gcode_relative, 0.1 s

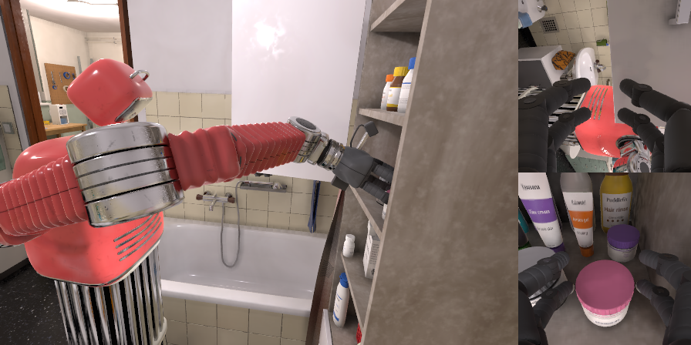R 744 -81 316, 93 0 -37, 0 -100 0, 72, tips 19 -44 147, 18 44 146, -18 44 147, -18 -44 146. L 400 309 234, -20 -96 -21, -15 -18 97, 29, tips 18 23 147, 18 -23 146, -18 -23 146, -18 23 147. Camera 521 -605 487, -13 95 -29, 99 15 4

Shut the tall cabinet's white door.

T1 G91 G1 X-14.1 Y0.0 Z0.4 A0.0 B0.0 C0.0 S72.6
T2 G91 G1 X-3.3 Y-0.5 Z11.7 A4.3 B-0.5 C-0.1 S29.8
